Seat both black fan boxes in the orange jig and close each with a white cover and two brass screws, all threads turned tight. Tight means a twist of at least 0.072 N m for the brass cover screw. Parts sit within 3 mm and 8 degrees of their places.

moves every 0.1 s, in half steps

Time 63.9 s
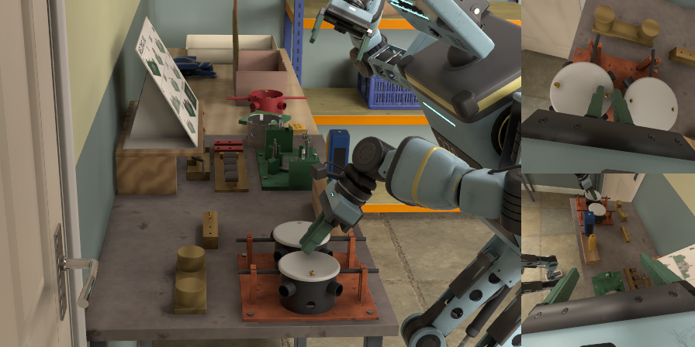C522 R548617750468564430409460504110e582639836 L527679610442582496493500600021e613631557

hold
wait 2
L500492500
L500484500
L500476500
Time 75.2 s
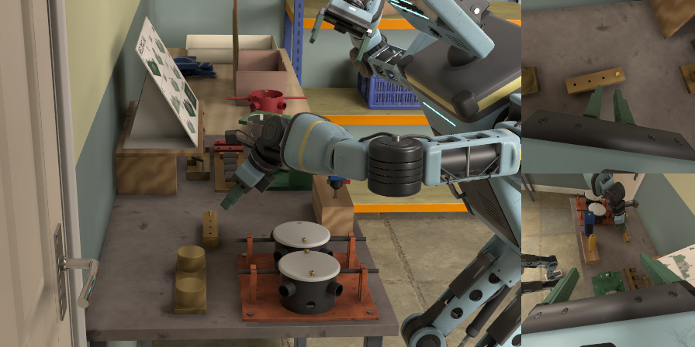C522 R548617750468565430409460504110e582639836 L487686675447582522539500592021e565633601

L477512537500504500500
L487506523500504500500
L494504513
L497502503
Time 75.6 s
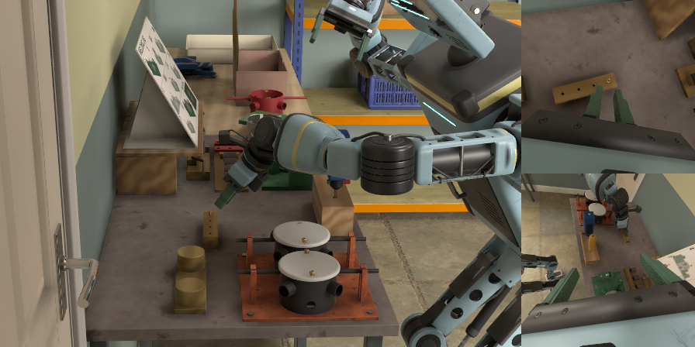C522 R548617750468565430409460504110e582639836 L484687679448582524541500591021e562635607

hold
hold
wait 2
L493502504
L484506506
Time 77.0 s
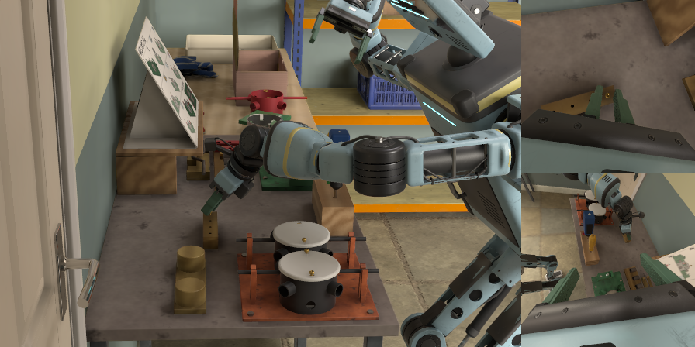C522 R548617750468565430409460504110e582639836 L477693682448582524541500591021e560639615

L500500500
L500500500500500500479
hold
hold
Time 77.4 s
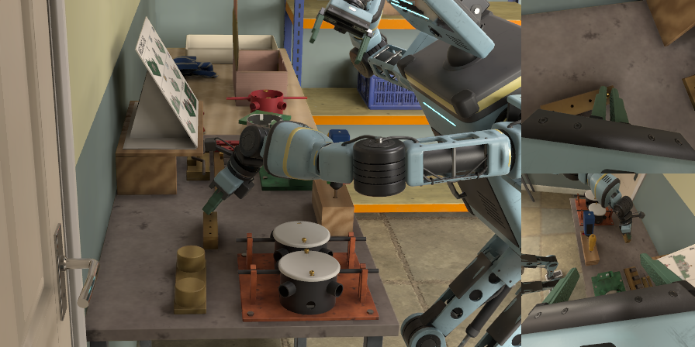C522 R548617750468564430409460504110e582639836 L477693682448582524541500591008e560639615

hold
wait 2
L500494500
L500488500
L500476500
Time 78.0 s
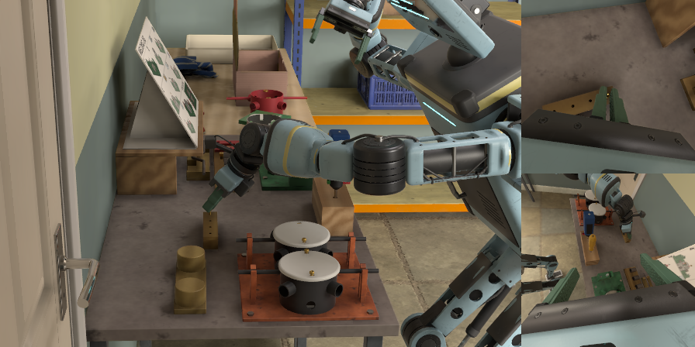C522 R548617750468564430409460504110e582639836 L477691682448582524541500591008e560639615

L502470499
L511466491500498500500
L524466482500496500500e510472467
L546464470500494500500e515466450
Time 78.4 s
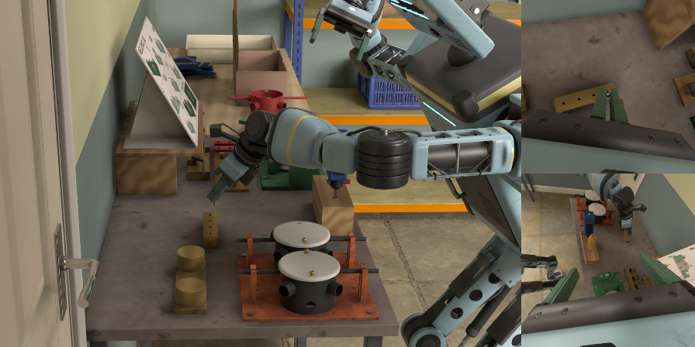C522 R548617750468564430409460504110e582640836 L481683679447582522539500592008e561634611

L564462459500492500500
L574464453500492500500
L577468450500494500500
L579474451501494498500
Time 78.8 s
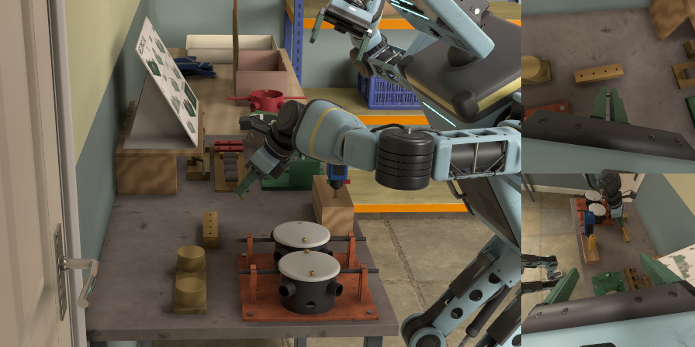C522 R548617750468564430409460504110e582640836 L497676669445581520534500594008e567628596

L579478451501492498500
L578480448501492498500e545482438
L579484446501492498500e552480436
L579490444500492500500
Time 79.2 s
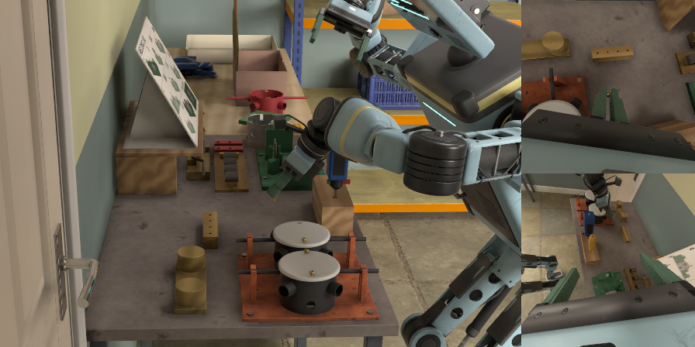C522 R548616750468564430409460504110e582640836 L514672658445582517528499596008e578624582

L578496442498492499500
L569504443499492498500
L558508446501492498500
L542512456500494500500
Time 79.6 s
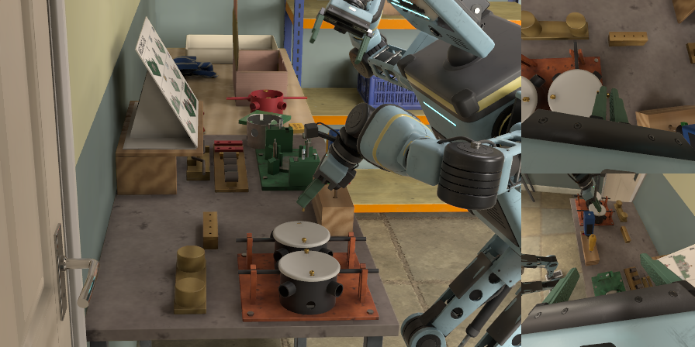C522 R548617750469564430409460504110e582640836 L528673646444582513523500597008e590625570

L529512467500496500500
L516510480
L507506490
hold
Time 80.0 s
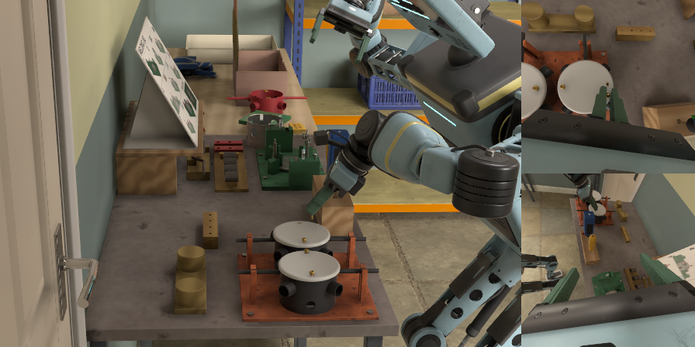C522 R548617750468564430409460504110e582640836 L531674642444582513521500598008e595627566

hold
hold
L500500500500498500500
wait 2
L491500502e494494505
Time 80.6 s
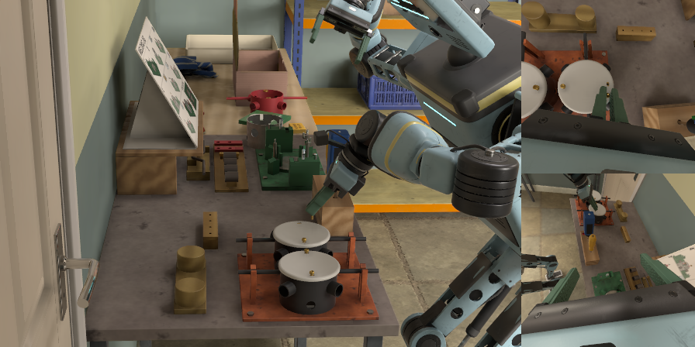C522 R548617750468564430409460504110e582640836 L531674642444582512521500598008e595627566

L485502502e492494506
L478504504e486498511
L475506505
L480506503
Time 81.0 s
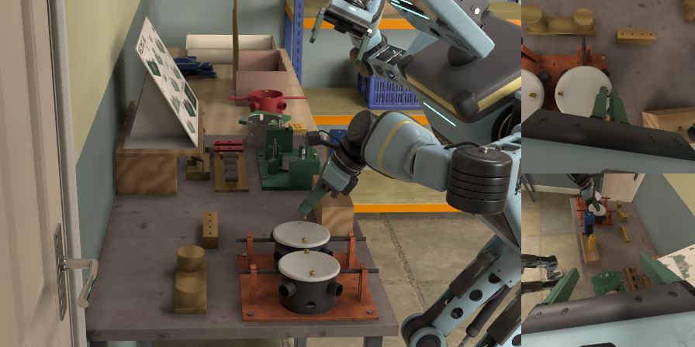C522 R548617750468564430409460504110e582639836 L527675643444582512521500598008e593626568

L487506502
L491504502
L496506501
L500508500
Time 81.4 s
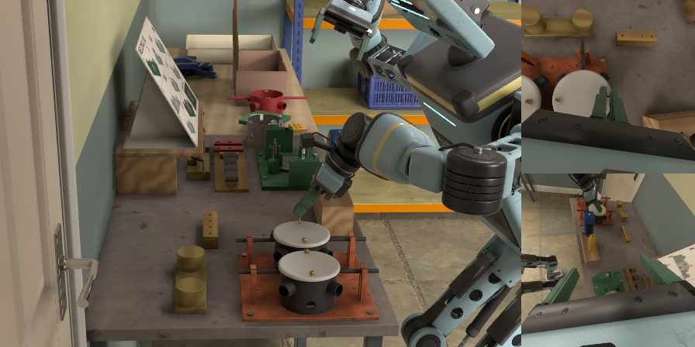C522 R548617750468564430409460504110e582639836 L525676643444582512521500598008e591627569

L501510498
L501512498
L500512500
hold
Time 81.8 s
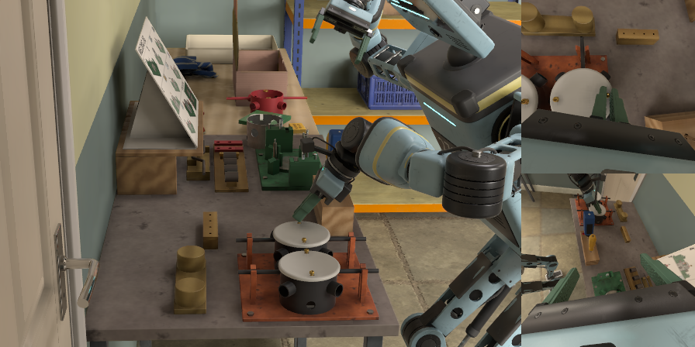C522 R548617750468564430409460504110e582639836 L525679643444582512521499598008e591628568

hold
L500500500
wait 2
L500500500500500500513
hold
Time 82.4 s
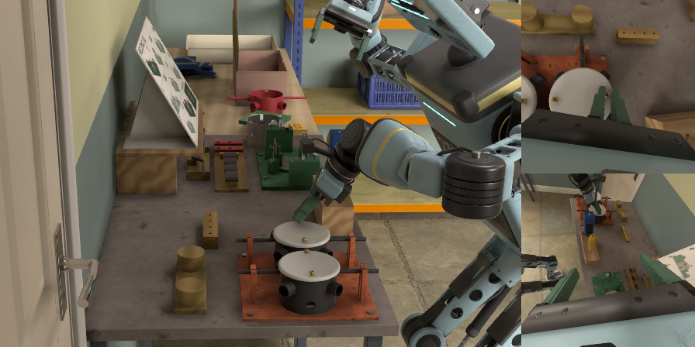C522 R548617750468564430409460504110e582639836 L525679643444582512521500598019e591629568

hold
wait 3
L500492500
L500484500
L500476500
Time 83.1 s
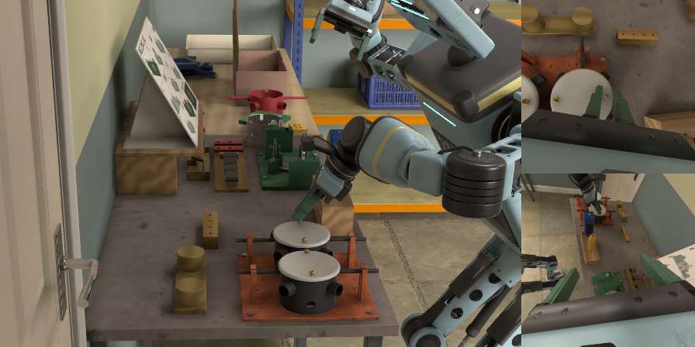C522 R548617750468564430409460504110e582639836 L525677643444582512521500598021e592628568

L502472501500502500540
L501470502499510502540
L502470507499518502540
L506470514501526504527e515484490
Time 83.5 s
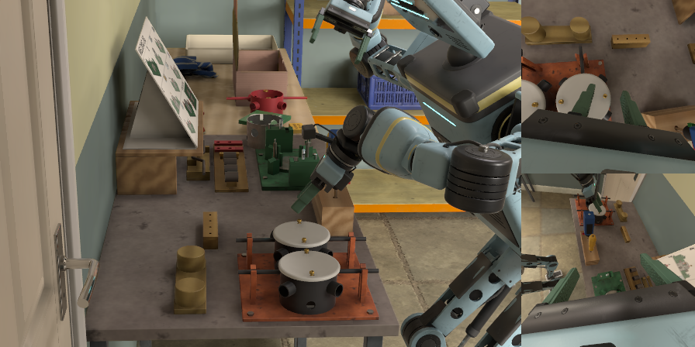C522 R548617750468564430409460504110e582639836 L525671644444581516527500596054e593625568

L509470519503532505500
L512472522503534505500
L514476523503536505500
L517480526503536505500
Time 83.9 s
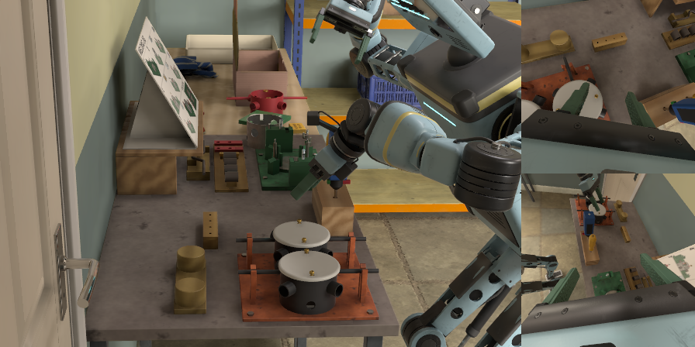C522 R548617750468564430409460504110e582640836 L528665649447579531551500586066e597624565

L519484527505536506500
L521486527505536506500
L519486527505534506500
L521488527507534506500e507502496
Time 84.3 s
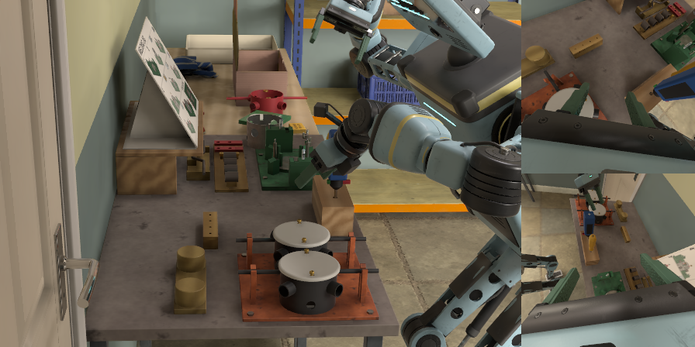C522 R548617750468564430409460504110e582640836 L532662654454575547571500570066e599625564

L523488528507536504500
L527490529507536504500
L527492529507536504500
L529492528507536504500
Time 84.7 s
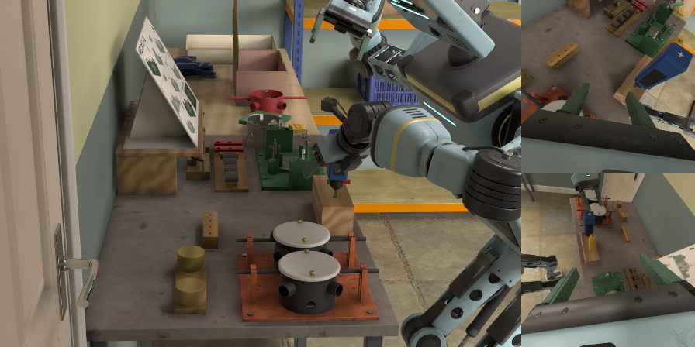C522 R548617750468564430409460504110e582640836 L538659660466571562587500549066e600627563

L529492528509534505500
L529494528510534503500
L529494528508534502500
L528494525508532502500
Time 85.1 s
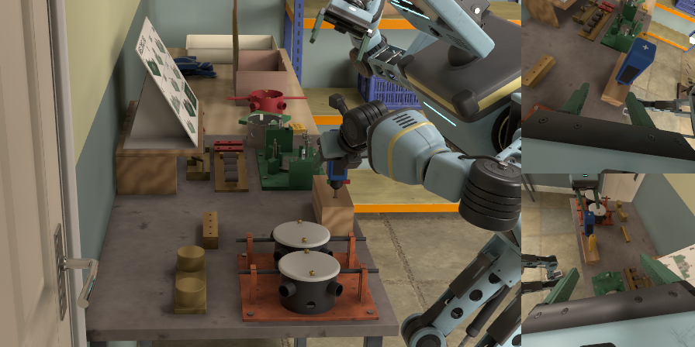C522 R548617750468564430409460504110e582640836 L544657666481566573597500525066e598631564

L527496521508530500500
L521498515506522500500
L516498511506516502500
L510500507504510501500
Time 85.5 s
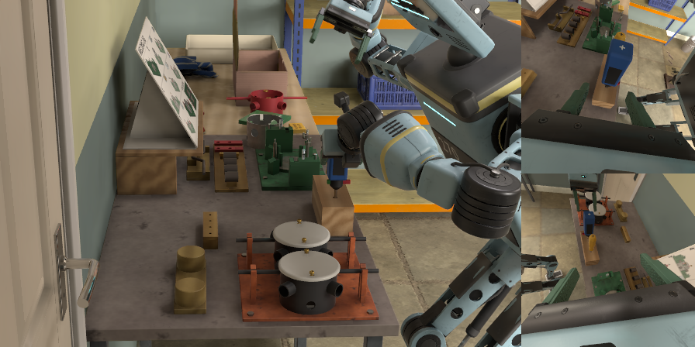C522 R548617750468564430409460504110e582640836 L549657670494562578600500508066e596635565

hold
L501500502500502500500
hold
L500500500
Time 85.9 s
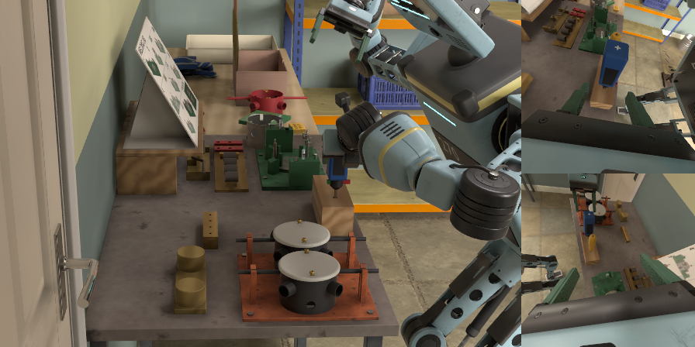C522 R548617750468564430409460504110e582640836 L550657670496561579600500505066e596635565

hold
hold
L499506510
L498514522e485496510
L498518535
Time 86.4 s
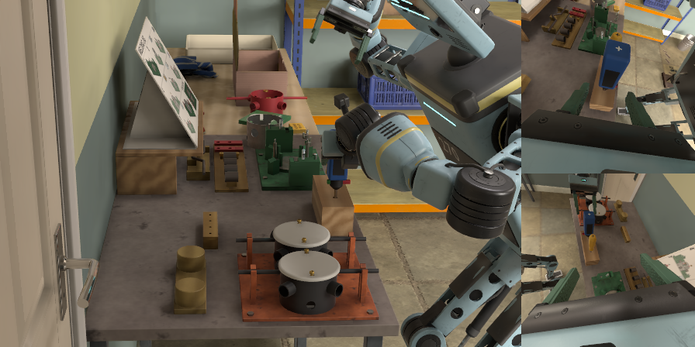C522 R548617750468565430409460504110e582640836 L549659673496561579600500505066e594635566

L498520543
L498522548
L498520549
L498514541
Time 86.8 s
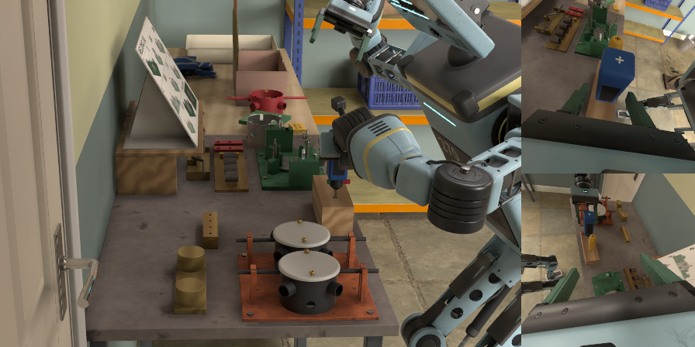C522 R548617750468565430409460504110e582639836 L549663684496561579600500505066e587636572

L497510530
L499504518
L499502510
hold
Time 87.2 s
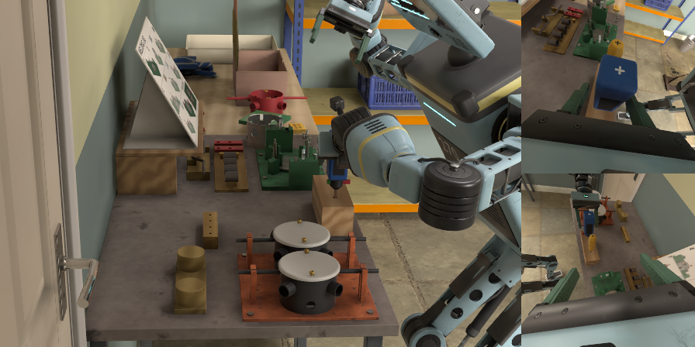C522 R548617750468565430409460504110e582639836 L549664687496561579600500505066e584636575

hold
L500500500500500500465
hold
hold
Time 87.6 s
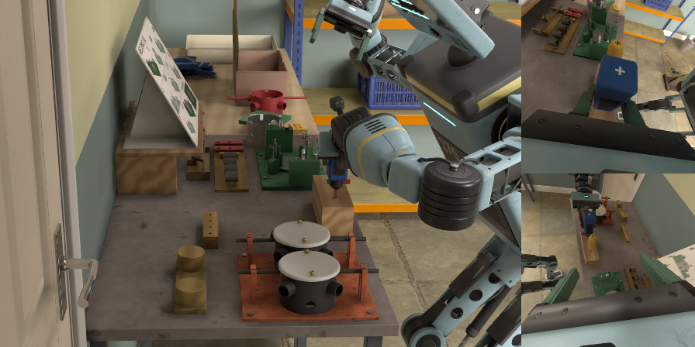C522 R548617750468564430409460504110e582640836 L549664687496561579600500505042e584636575

hold
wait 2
L500488500
L500474500
L500452500e500468500
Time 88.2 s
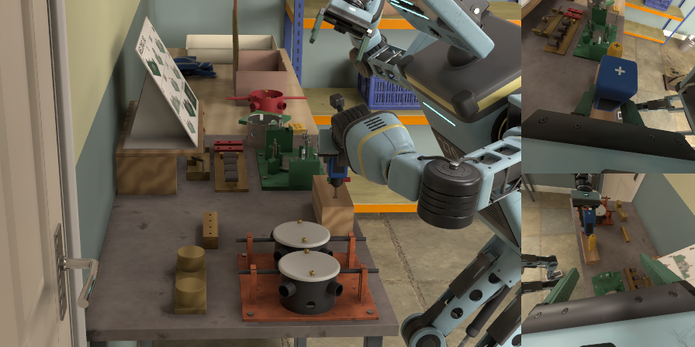C522 R548617750468565430409460504110e582640836 L549662687496562579600500505042e583635575

L500434500
L500422500
L499424496500498500500
L492434477500484500500
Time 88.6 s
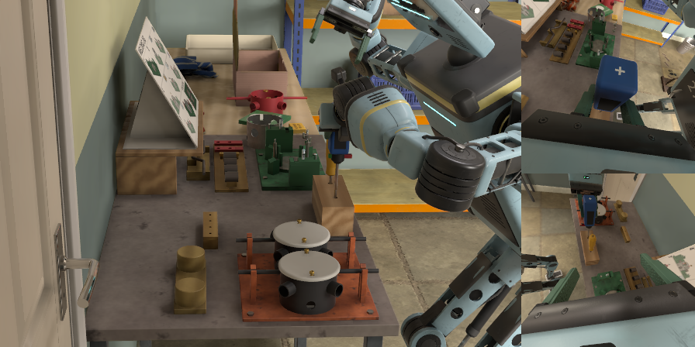C522 R548617750468564430409460504110e582640836 L548647687495562579600500506042e583627575

L482450455502470501500
L478466435502464501500
L475476422500462500500
L473484415500462500500e567488457
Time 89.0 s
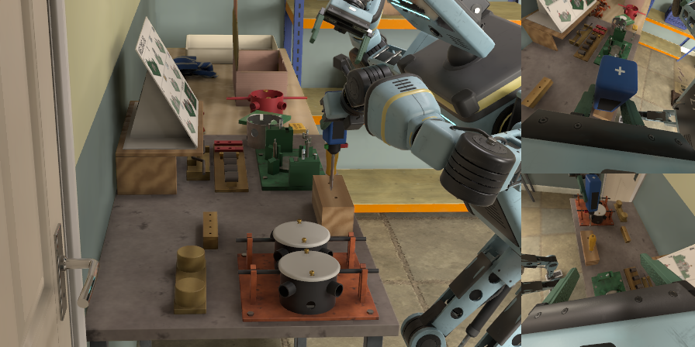C522 R548617750468564430409460504110e582640836 L544639674476562575595500530042e594621568

L474488411500464500500e568492462
L475490409500464500500e567496466
L477492408500462500500e565500469
L477492408500462500500e562504473
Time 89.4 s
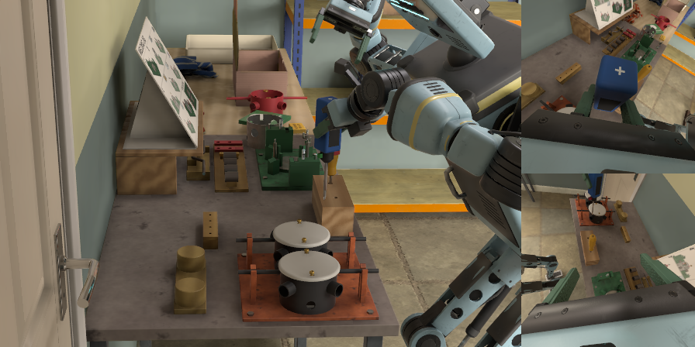C522 R548616750468564430409460504110e582639836 L538637655456562565583500556042e609620560

L477494408500464500500e557508477
L480494406500464500500e555502483
L480496406500462500500
L482496405500462500500
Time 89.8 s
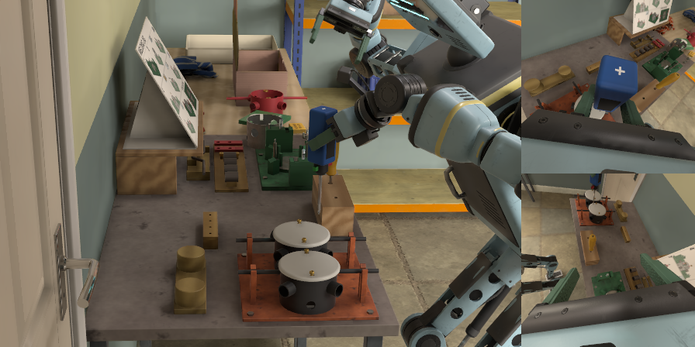C522 R548617750469564430409460504110e582640836 L534636635440562551565500576042e621622556

L484496406500462500500
L485498404500462500500
L485500404499464502500
L487504404499464502500
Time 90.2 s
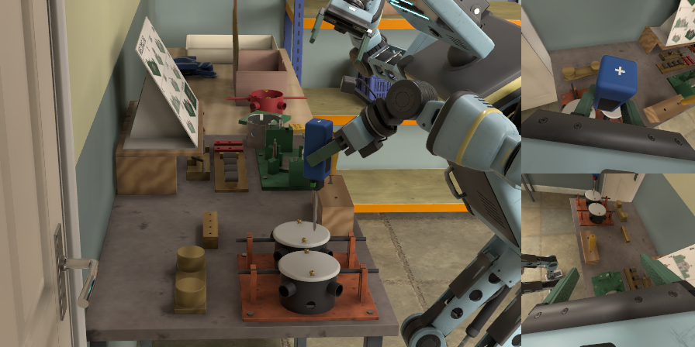C522 R548617750468564430409460504110e582640836 L530636614428561532541500591042e630624554

L488506407500464500500
L488506413500466500500
L490506422500468500500
L494506438500476500500
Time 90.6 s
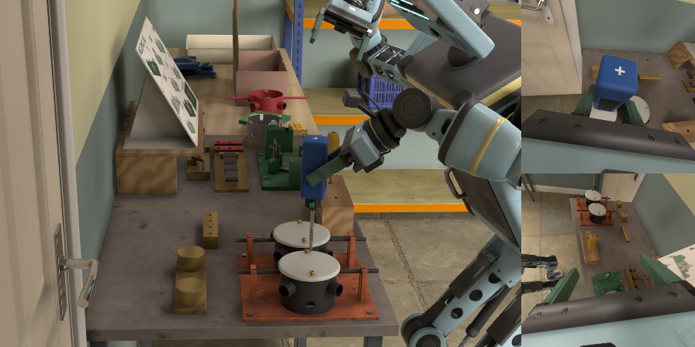C522 R548617750468564430409460504110e582639836 L527638595422562513516500599042e635627553

L496504457500484500500
L499502475500490500500
L500500487500494500500e504496501
Le504490501
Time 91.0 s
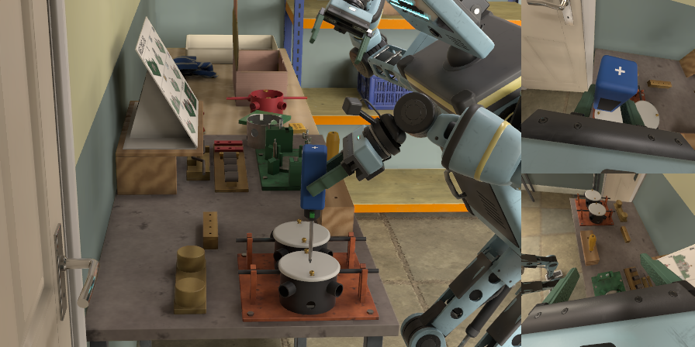C522 R548617750468565430409460504110e582639836 L527639588422562506507499600042e636627553

hold
L500498500499500502500
hold
hold
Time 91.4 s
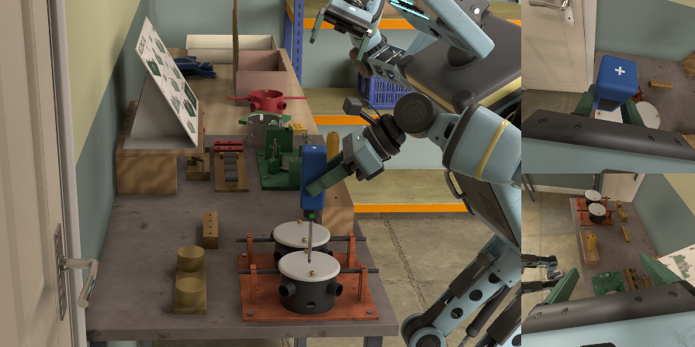C522 R548617750468565430409460504110e582639836 L526639588421561506507500600042e636626553

hold
L504502499
L509506498
L509510498
L506510500
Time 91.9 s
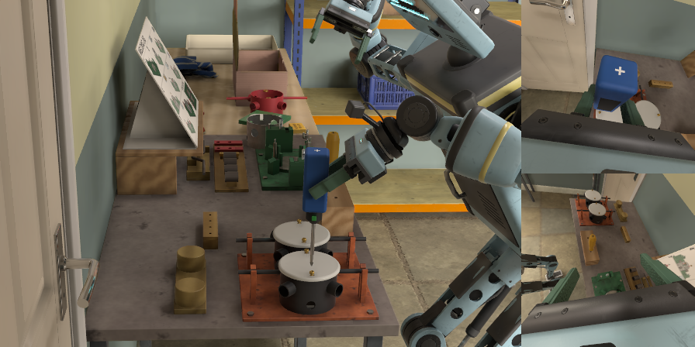C522 R548617750468565430409460504110e582639836 L528640588421561506507500600042e638627553

L502512501
L500512500
L500512500
L502510501
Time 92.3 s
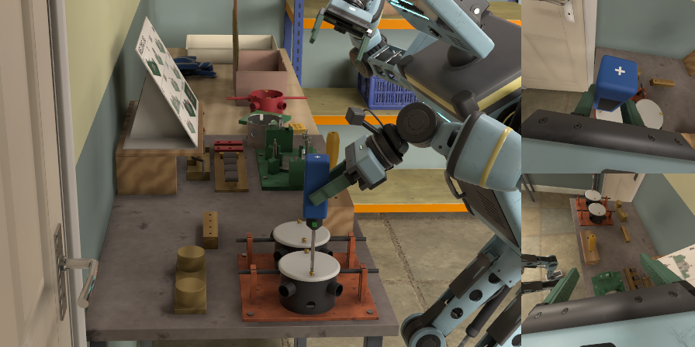C522 R548617750468565430409460504110e582639836 L528643588421561506507499600042e639628553

L502508499
L501506498498500499500
hold
hold
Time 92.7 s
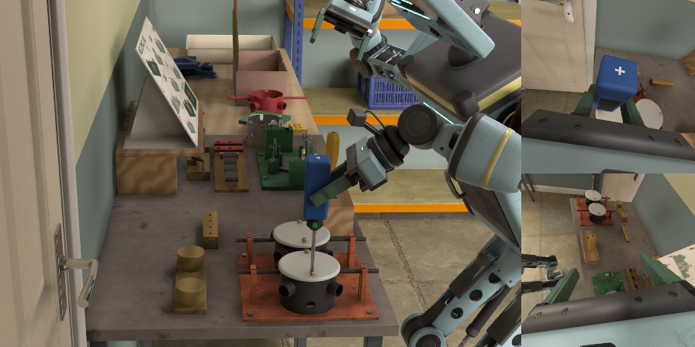C522 R548617750468564430409460504110e582640836 L528643588421561506507499600042e639628553

L499508498
L499510498
hold
hold
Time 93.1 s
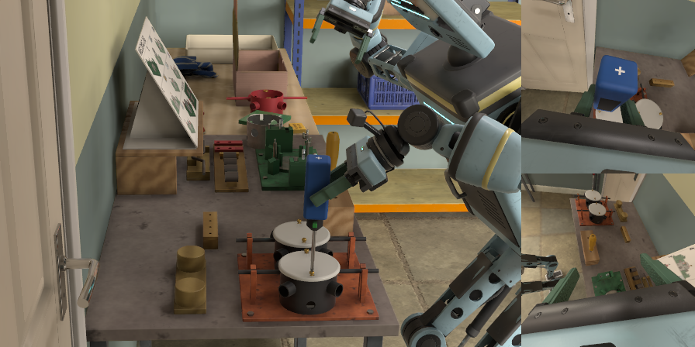C522 R548617750468564430409460504110e582640836 L528643588421561506507499600042e639628553

hold
hold
hold
hold
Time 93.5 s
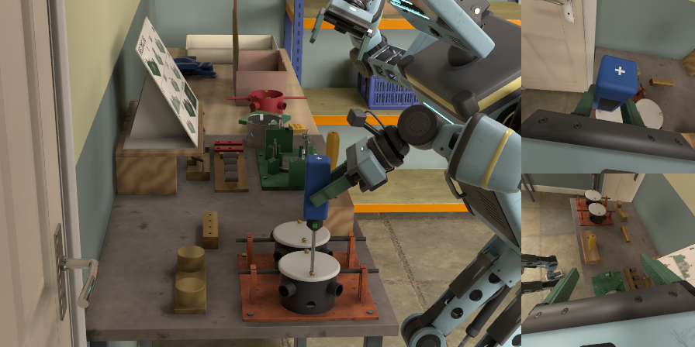C522 R548617750468564430409460504110e582640836 L528643588421561506507499600042e639628553

hold
hold
hold
hold
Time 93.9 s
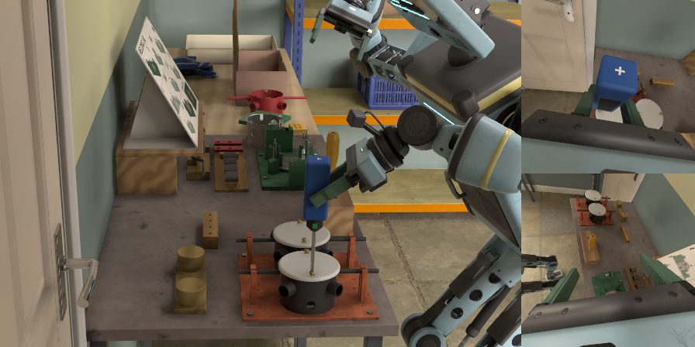C522 R548617750468564430409460504110e582640836 L528643588421561506507499600042e639628553

hold
L499508498
hold
hold
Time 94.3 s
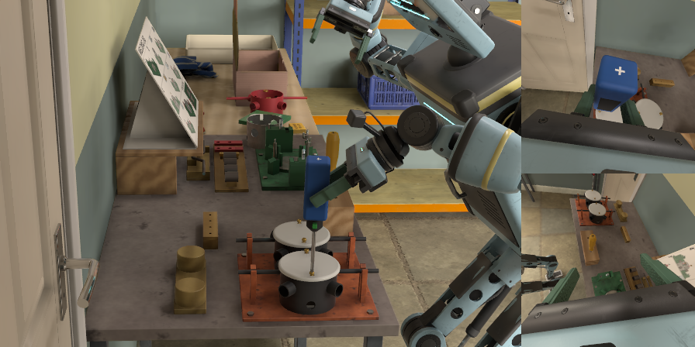C522 R548617750468564430409460504110e582639836 L528643588421561506507499600042e639628553

hold
hold
hold
hold
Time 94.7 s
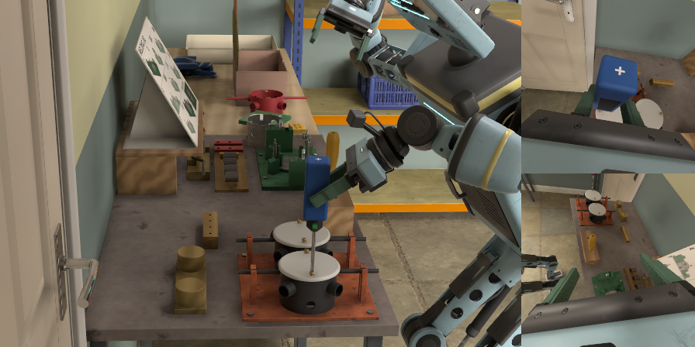C522 R548617750468564430409460504110e582639836 L528644588421561506507499600042e639628553

L498508499
hold
hold
L499508498
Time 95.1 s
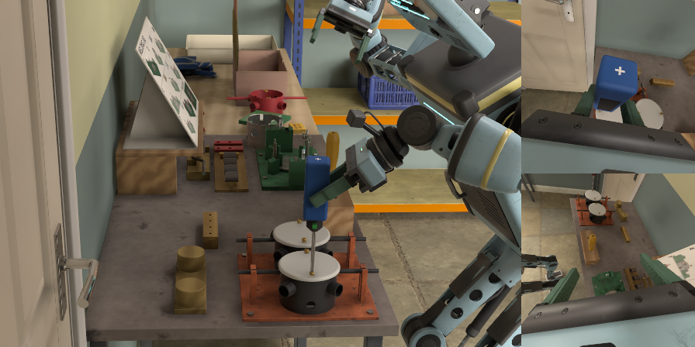C522 R548617750468564430409460504110e582639836 L528644588421561506507499600042e639628553

hold
hold
hold
hold
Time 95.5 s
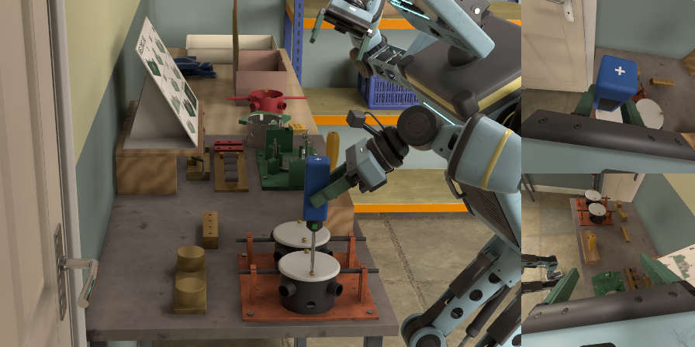C522 R548617750468564430409460504110e582639836 L528644588421561506507499600042e639628552

L499508498
hold
hold
hold
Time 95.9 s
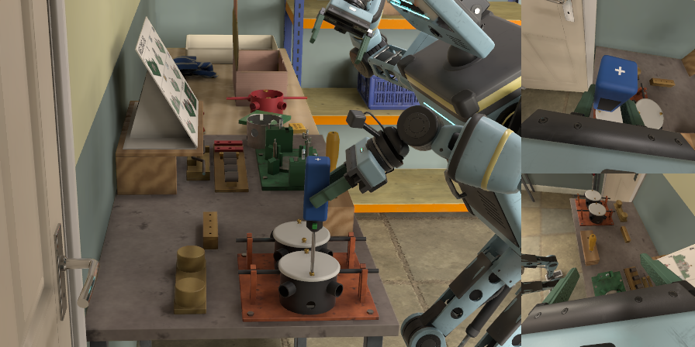C522 R548617750468564430409460504110e582639836 L528644588421561506507499600042e639628553

hold
L499508498
hold
hold
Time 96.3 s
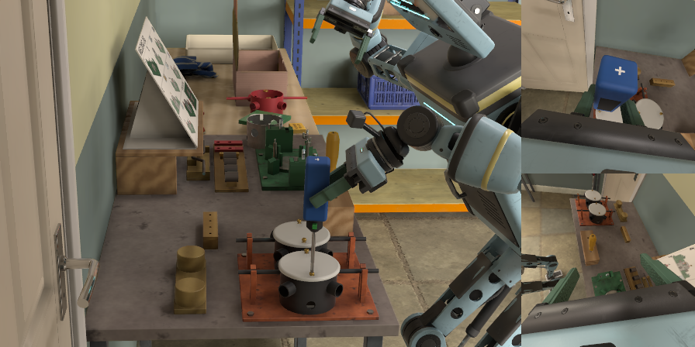C522 R548617750468564430409460504110e582639836 L528644588421561506507499600042e639628553

hold
hold
hold
L499510498
